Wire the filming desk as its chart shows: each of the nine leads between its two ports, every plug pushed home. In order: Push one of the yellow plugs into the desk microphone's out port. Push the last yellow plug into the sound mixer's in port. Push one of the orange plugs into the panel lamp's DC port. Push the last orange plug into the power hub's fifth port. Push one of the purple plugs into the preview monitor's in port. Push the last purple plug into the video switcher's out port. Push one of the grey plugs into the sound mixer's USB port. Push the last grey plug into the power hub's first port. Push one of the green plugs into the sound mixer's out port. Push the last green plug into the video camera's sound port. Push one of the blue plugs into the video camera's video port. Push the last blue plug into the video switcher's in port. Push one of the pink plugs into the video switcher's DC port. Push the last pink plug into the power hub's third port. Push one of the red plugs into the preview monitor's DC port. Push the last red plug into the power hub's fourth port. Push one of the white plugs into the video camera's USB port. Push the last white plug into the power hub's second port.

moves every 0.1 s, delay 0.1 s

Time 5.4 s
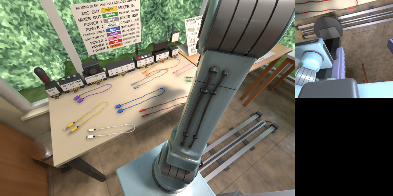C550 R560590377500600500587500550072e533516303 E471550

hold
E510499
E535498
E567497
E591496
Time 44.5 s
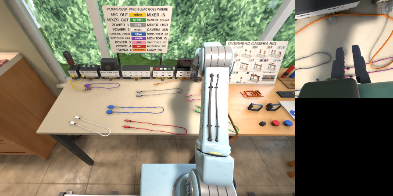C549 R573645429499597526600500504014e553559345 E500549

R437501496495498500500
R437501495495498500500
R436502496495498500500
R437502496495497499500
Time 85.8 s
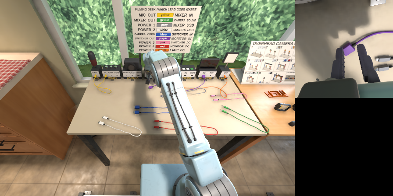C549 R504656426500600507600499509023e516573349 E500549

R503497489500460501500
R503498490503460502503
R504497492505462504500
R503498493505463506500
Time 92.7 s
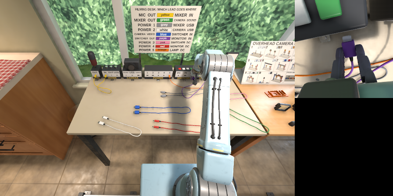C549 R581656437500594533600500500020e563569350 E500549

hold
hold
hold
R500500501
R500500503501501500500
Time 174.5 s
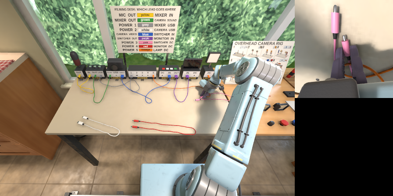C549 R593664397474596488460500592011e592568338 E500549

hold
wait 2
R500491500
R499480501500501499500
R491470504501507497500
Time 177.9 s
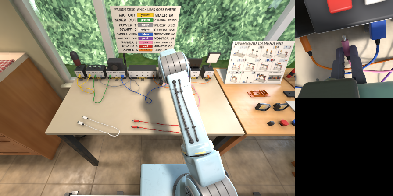C549 R526656436500594533600500501010e523568348 E500549

hold
hold
hold
R500500502499500500500
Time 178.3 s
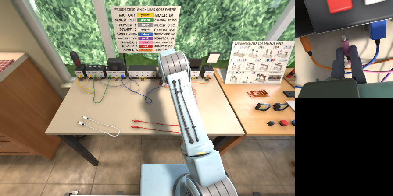C549 R526656436500594533600500501010e523568348 E500549

R500500504497500500500
R500500505
R500500505
R500500505
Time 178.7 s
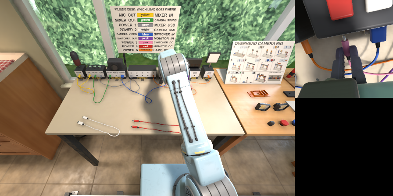C549 R526656438500595531600500501010e523570349 E500549

R500500506
R500500506
R500500506
R500500507
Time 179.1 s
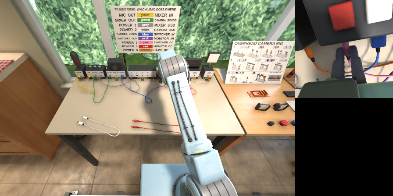C549 R526656440500595530600500500010e523572350 E500549

R500500508
R500500509
R500500510
R500500507
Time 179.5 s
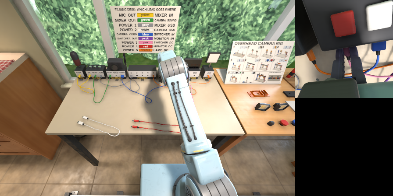C549 R526656442500596530600500500010e523575352 E500549

hold
hold
R500500504
R500500502502499500510
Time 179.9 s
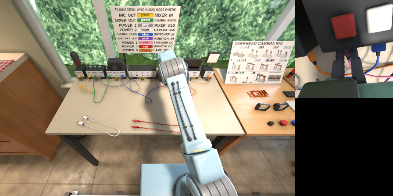C549 R526656442500596529600500500010e524575352 E500549

R500500501
hold
hold
R500499500
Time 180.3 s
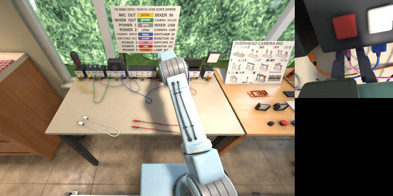C549 R526656442500595530600500501020e524574352 E500549

R499492497
R499485491
R499477479
R503474470499496500500
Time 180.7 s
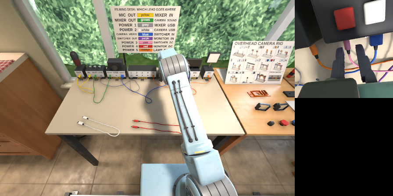C549 R525651439500595530600500501020e523571350 E500549

R515478469495485499500
R528486471490474498500e531478491
R536491474489467497500e535485496
R537491474490464497500
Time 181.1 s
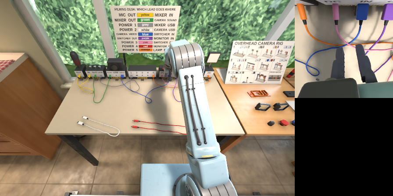C549 R533643426495598521596499528020e530557342 E500549

R539491474492463497500
R542492473495461497500
R542490473499460499500
R542490473501460502500
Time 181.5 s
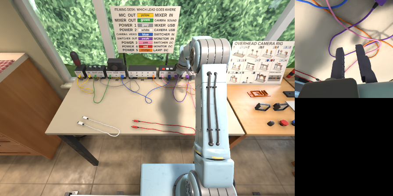C549 R549640416492599508571500571020e546551339 E500549

R540491474502462506500
R538492475502463508500
R536492476502465510500
R534493477501468512500
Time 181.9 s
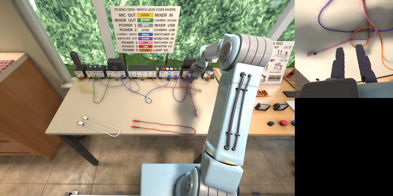C549 R568635403480598502513500599020e566545332 E500549

R534501478499475510500
R532509480499483507500
R523511485499491504500
R515510490
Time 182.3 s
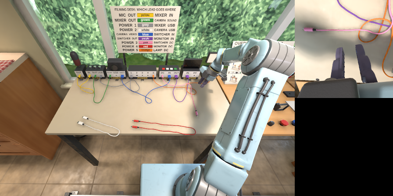C549 R581635395468595494481500598020e582548327 E500549

R506506496
R502502499500500500500
hold
hold
R499502496500494499500
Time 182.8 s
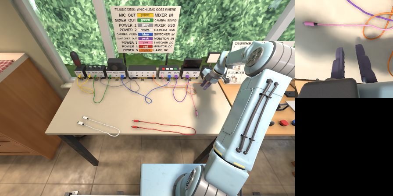C549 R585638392467594493478500598020e585549327 E500549

R498505492501487497500
R496508487502478495500
R494511483503469494500
R493513478502463496500
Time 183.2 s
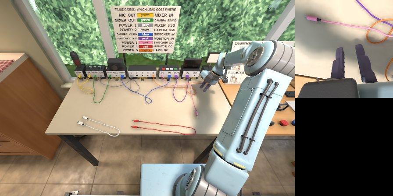C549 R584640389473596489459500591020e584548326 E500549

R494514477501460497500e512501492
R495513480500466499500e522506492
R497509485498474501500e521508495
R496508487497477502500e522512497
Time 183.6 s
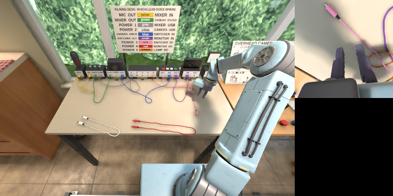C549 R581646379487597480417500556020e588548324 E500549

R496509487496479502500e529518496
R497508488496483501500e532522495
R497507489497486501500e533525495
R497507490497487501500e535532496
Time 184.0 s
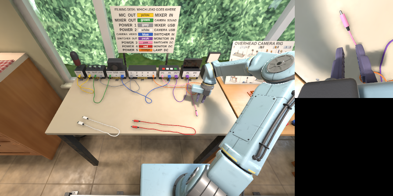C549 R580649374491596472404500530020e600555322 E500549

R497507490497488501500e540543496
R497508489498492500500e531535495
R497509487499496500500e514516496
R497507491
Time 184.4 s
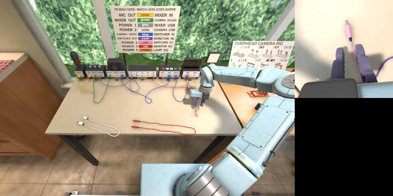C549 R578653369496594467401500510020e615570320 E500549

hold
hold
hold
R498508497500498500500
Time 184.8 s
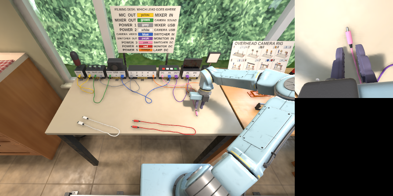C549 R578654367497594467400500509020e616571319 E500549

R497516494500497500500
R497519495
R499517498500499500500
R499514499
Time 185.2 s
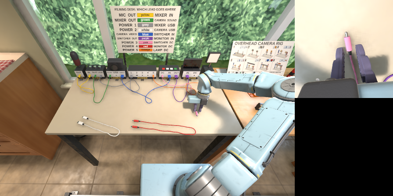C549 R577660365498594467400500506020e617574320 E500549

R498510500
R498505500
hold
hold
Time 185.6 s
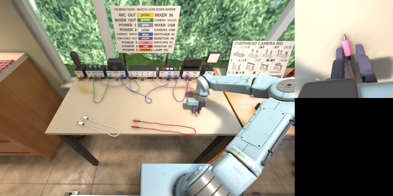C549 R576664365498594467400500505020e617577322 E500549

R500500500500500500480
hold
hold
hold
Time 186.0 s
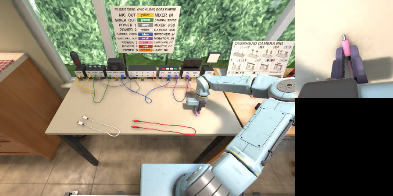C549 R576664365498594467400500505011e617577322 E500549

hold
hold
hold
hold
R500491500e501497497
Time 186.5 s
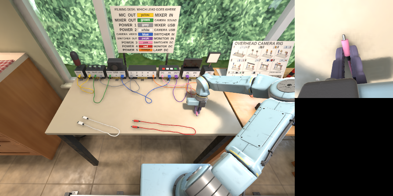C549 R576664365498594467400500505011e617577322 E500549

R499481501501501499500e499490494
R494471505503507499500e497483492
R486467510505514499500e495482493
R477472516508523498500
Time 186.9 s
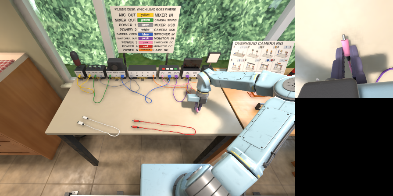C549 R575657366497595469400500510011e616572320 E500549

R470483521511530497500
R465489524511533495500e476478508
R465492525510534494500e458463512
R464495526510535493500e445459515
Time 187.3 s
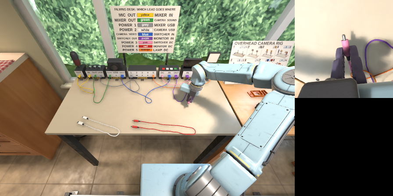C549 R560647375493599486417501555011e610565321 E500549

R463498527509538493500e437464518
R461500528506539494500e442480521
R460500528503540495500e452496524
R459501529502542497500
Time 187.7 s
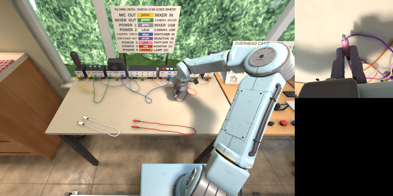C549 R544646387498600499461500592011e585551329 E500549

R458501529501542499500
R458501529500543500500
R458502529501543500500
R458501528502541502500
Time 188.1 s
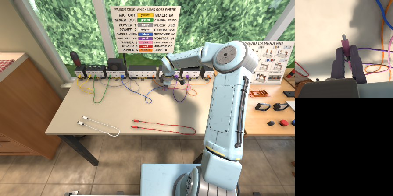C549 R528647398500600499516501599011e567555339 E500549

R459501528503540504500
R462501527505539506500e474513512
R463502526508537507500e476510509
R466504524510535506500e473507506
